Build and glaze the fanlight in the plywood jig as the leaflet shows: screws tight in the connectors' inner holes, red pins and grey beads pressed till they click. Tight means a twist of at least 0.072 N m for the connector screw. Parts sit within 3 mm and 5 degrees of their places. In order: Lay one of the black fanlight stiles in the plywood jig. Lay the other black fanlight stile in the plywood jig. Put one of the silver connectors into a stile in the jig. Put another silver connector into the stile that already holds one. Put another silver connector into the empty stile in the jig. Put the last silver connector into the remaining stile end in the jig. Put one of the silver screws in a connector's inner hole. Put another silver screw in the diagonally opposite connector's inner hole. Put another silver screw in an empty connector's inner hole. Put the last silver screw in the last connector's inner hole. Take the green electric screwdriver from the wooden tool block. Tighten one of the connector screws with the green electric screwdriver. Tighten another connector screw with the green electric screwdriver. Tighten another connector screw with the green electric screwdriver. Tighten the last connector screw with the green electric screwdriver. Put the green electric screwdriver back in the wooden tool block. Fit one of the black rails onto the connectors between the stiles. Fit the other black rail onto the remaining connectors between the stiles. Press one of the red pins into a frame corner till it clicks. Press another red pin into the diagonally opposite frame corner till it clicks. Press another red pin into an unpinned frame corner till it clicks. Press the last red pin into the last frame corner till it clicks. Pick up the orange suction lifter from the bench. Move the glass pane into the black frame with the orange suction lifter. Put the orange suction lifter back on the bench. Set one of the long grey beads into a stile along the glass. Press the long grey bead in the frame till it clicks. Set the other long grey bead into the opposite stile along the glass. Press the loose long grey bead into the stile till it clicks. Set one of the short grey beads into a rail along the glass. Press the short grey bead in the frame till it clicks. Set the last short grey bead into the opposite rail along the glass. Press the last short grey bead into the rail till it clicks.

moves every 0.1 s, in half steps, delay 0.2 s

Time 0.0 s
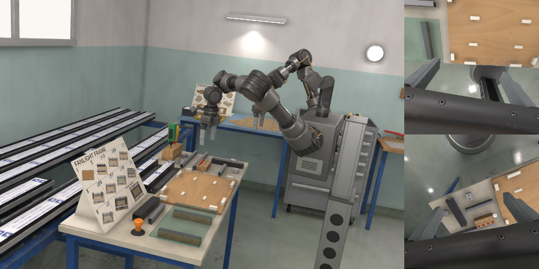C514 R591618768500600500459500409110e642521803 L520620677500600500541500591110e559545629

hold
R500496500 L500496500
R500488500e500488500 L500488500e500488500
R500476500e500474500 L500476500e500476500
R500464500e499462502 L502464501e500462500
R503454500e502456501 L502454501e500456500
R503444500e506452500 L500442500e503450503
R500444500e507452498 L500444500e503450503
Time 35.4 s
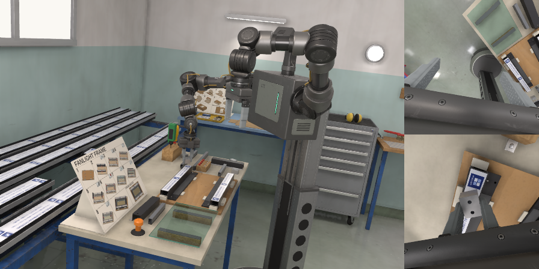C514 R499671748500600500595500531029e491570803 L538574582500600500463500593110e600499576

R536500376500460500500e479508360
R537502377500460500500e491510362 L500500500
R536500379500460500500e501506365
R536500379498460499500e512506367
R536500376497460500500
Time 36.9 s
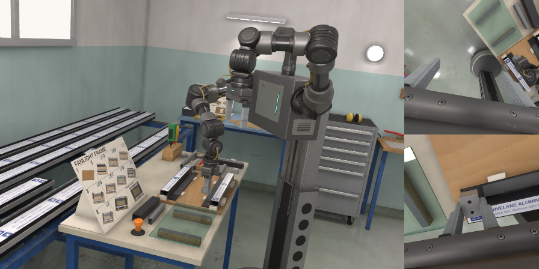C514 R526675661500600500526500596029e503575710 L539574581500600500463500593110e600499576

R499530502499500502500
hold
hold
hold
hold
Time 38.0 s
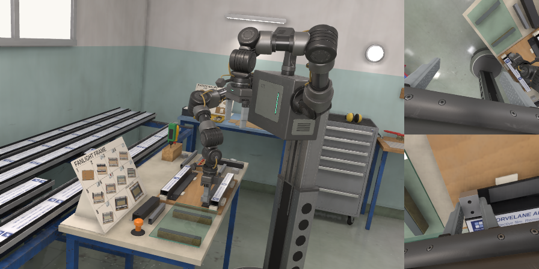C514 R526683660500600500525501597029e506582708 L538574582500600500463500593110e600499576

hold
R506500500 L499500502
R510502498501500498500
R510504498 L502500501
R503508500
R500510500
R500510500
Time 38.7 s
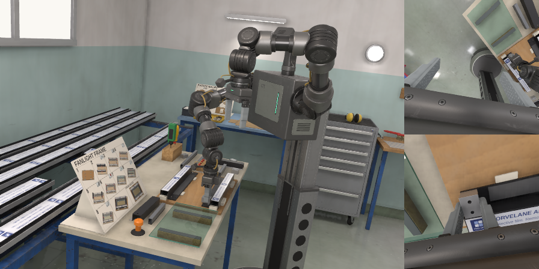C514 R527684659500600500525500597029e507582707 L538574582500600500463500593110e600499576

R500510500e503518505
R499510502e503524505
R502510501e502520507 L500500500
R499510502
hold
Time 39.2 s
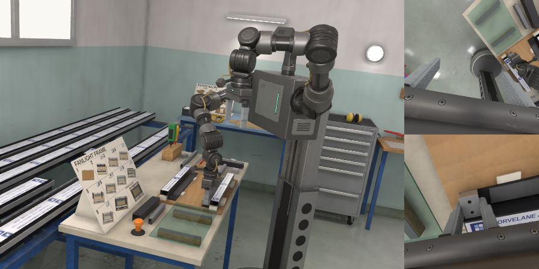C514 R527687659500600500525500597029e508586708 L538574582500600500463500593110e600499576

R500500500 B500500500
hold
hold
hold
hold
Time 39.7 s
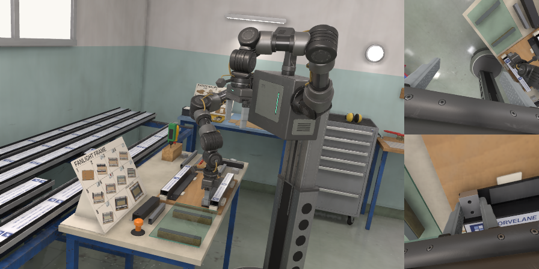C514 R527687659500600500525500597029e508587708 L539574582500600500463500593110e600499576

hold
R500500500500500500510
hold
hold
hold
R500488503
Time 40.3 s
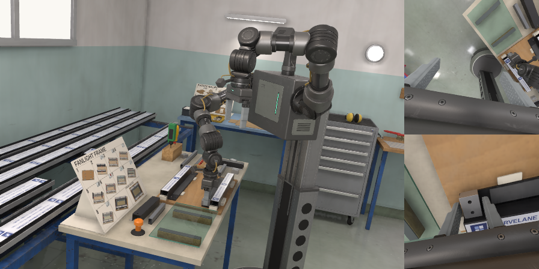C514 R527687659500600500525500597039e508587708 L538574582500600500463500593110e600499576

R500466503499500502500
R500446500
R500434500
R500444500
hold
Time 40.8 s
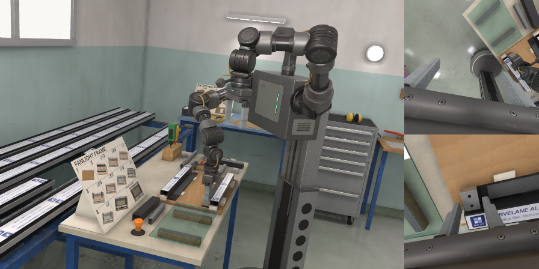C514 R527680660499600499525501597039e506583709 L538574582500600500463500593110e600499576

R500492500
hold
hold
hold
hold
R502500501
